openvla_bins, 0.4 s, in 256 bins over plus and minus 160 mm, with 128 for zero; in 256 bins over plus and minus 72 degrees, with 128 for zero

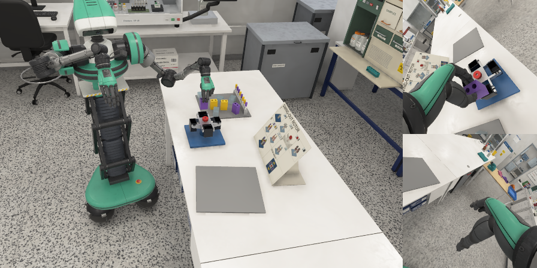R -406 -169 1476, -5 79 61, 43 57 -70, 96, tips 15 -12 123, 21 106 124, 4 106 125, -13 107 122, -28 104 102. L 16 -213 1941, -6 78 63, -23 -62 75, 25, tips 15 -26 124, 23 -66 126, 6 -66 125, -10 -42 56, -22 -42 51. Base. Camera 1245, 5 -79 -61

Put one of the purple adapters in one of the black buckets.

128 128 128 128 128 128 255 128 128 128 128 128 128 128 128 128 128 128 128 128 128 128 128 138 132 127 129 129 29 128 128 128 128 128 128 128 128 128 128 128 128 128 128 128 128 128 128
